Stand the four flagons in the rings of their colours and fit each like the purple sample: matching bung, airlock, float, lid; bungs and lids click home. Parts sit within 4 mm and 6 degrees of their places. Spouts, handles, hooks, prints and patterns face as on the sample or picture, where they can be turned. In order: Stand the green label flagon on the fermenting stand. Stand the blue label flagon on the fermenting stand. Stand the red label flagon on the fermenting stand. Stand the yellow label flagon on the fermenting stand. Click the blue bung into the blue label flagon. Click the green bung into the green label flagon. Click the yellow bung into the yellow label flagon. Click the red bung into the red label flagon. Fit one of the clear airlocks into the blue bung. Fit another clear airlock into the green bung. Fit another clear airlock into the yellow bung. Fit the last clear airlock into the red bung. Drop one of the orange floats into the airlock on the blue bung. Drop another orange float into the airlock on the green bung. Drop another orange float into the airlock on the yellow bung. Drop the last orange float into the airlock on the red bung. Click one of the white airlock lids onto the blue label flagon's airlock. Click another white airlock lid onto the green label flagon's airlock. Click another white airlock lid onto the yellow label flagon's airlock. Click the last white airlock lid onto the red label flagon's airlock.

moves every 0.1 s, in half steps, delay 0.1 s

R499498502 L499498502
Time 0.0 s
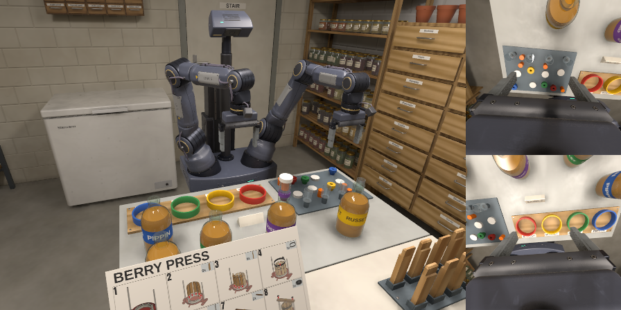C526 R506602476500600500406500467110e450547531 L606607498500600500406500467110e581552572

R499494502 L499494502
R499484502e500484500 L497484501e501484498
R497468501e500466500 L497468501e501468498
R497456503e500458500 L499454502e501458498
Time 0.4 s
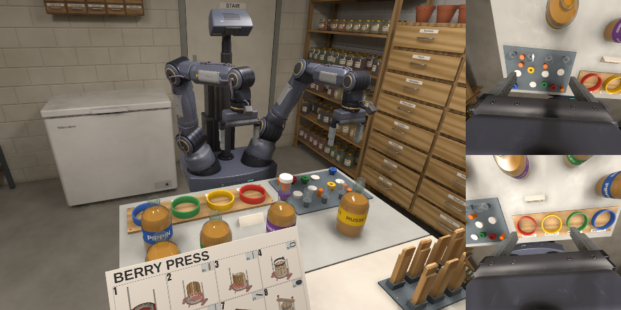C526 R506599476500600500406500467110e450546531 L606604498500600500406500467110e581551572

R499446502e501458498 L499446502e499458497
R499448502e503458499 L497448501e499458497
R497452501e503456499 L497450501e501458498
R497458501e500458500 L499458502e501460498
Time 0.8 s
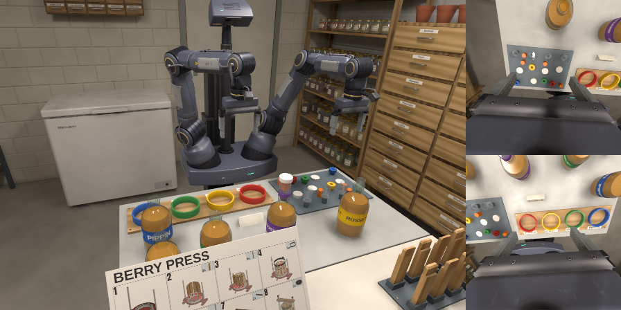C526 R506589476500600500406500467110e450537531 L606593498500600500406500467110e581542572

R499456502e501458498 L499458502e501458498
R499458502e501458498 L497460501e500458500
R497460501e501460498 L497460501e500460500
R497460501e500458500 L499458502e500458500
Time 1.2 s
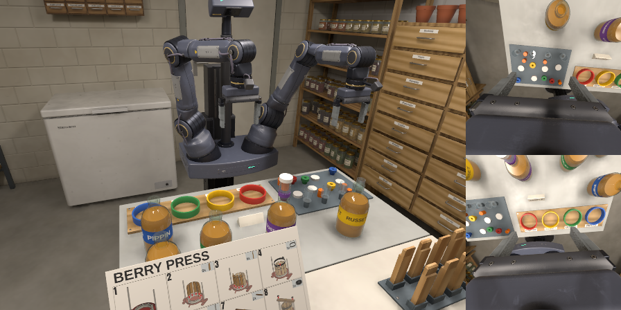C526 R506580476500600500405500467110e450528531 L606585498500600500406500467110e581533572

R499468502e500458500 L499466502e500458500
R499484502e500472500 L499482502e500472500
hold
R497498501
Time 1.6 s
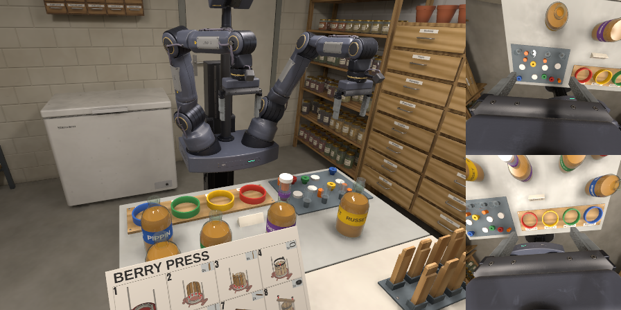C526 R506575476500600500406500467110e450520531 L607579498500600500406500467110e581524572

hold
hold
L497498503
B500495500
B500483500
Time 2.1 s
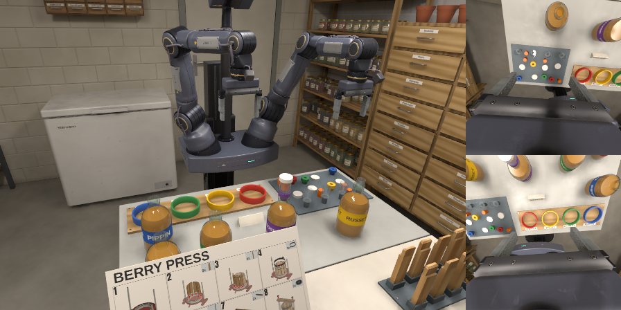C526 R506574476500600500406500467110e450520531 L606579498500600500406500467110e581524572

B501468501
B501455501
B501447501
B501442501
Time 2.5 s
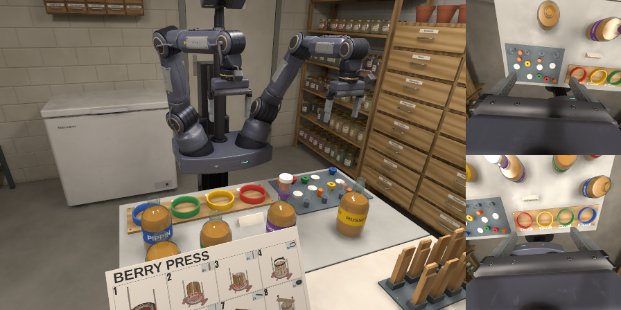C526 R492574471500600500406500467110e432520524 L592579492500600500406500467110e564524566

B501442502
B501449502
B500459501
B500472500
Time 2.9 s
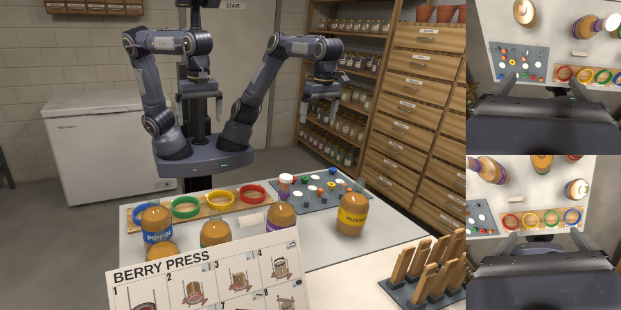C526 R472574463500600500406500467110e416520518 L572579485500600500406500466110e547524560

B500486500
hold
hold
hold
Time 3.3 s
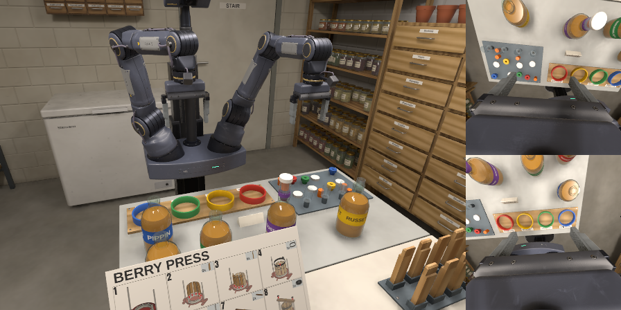C526 R465574461500600500406500467110e409520515 L565579483500600500406500466110e540524557

hold
hold
hold
hold
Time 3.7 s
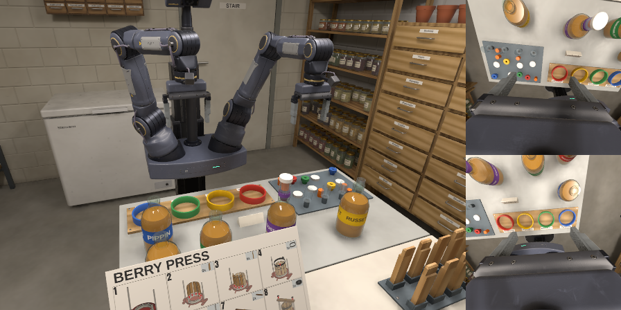C526 R465574461500600500406500467110e409520515 L566579483500600500406500466110e540524557

R508514484500494500500
R518532464500488500491
R527548444500482500500
R534558432500476500477
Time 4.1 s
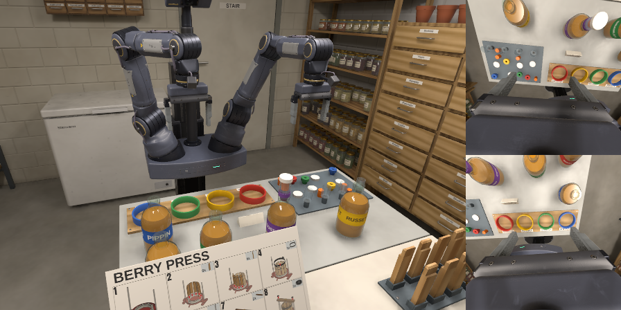C526 R467578457500600500407500463110e412521512 L566579483500600500406500466110e540524557

R536566426498470499500
R537566424498468499483
R536564426498468499500
R539566423498466499491
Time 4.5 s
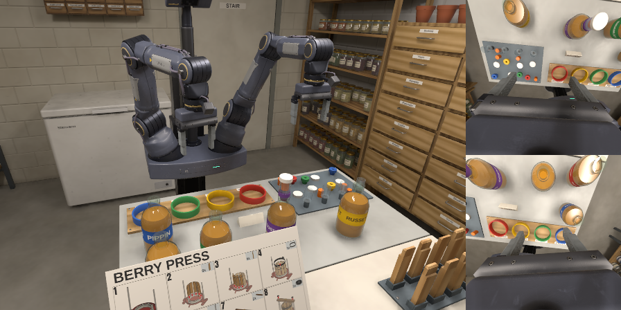C526 R475591442500600500417500444073e423527500 L566579483500600500406500466110e540524557

R537566424499468497500
R537568424501468498500
R535570430498470499500
R531570439498474499500
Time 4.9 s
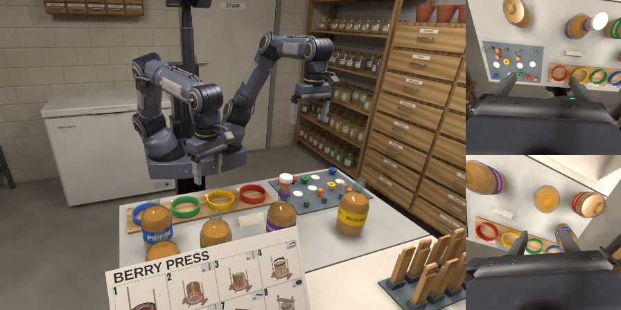C526 R483606425500600501433501426064e434540485 L566579483500600500406500466110e540524557

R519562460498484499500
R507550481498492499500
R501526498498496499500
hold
